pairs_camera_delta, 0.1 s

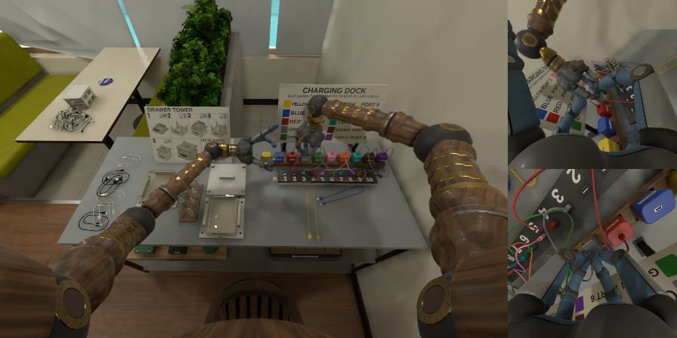R 268 -89 1031, 4 59 81, -7 -81 59, 0, tips 0 -9 178, 10 3 178, -4 11 179, -14 -3 180. L 101 -81 894, 100 0 0, 0 81 -58, 40, tips 0 30 163, 146 0 157, 0 -30 163, -146 0 157. Base. Head 0 54. Camera 886, 0 -58 -81

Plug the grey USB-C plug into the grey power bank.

R: position x=+0 y=+3 z=+3 rotation rx=-0.1 ry=+0.1 rz=+0.0 grip=-1 thumb thumb_x=+0 thumb_y=+9 thumb_z=-5 index index_x=-15 index_y=-3 index_z=-8 middle middle_x=+3 middle_y=-15 middle_z=-9 ring ring_x=+19 ring_y=+3 ring_z=-11 | L: position x=+1 y=+0 z=+0 grip=+1 thumb thumb_x=+0 thumb_y=+0 thumb_z=+0 index index_x=+0 index_y=+0 index_z=+0 middle middle_x=+0 middle_y=+0 middle_z=+0 ring ring_x=+0 ring_y=+0 ring_z=+0 | base forward=+0 left=+0 turn_left=+0.0 | head pan=+0.0 tilt=+0.1
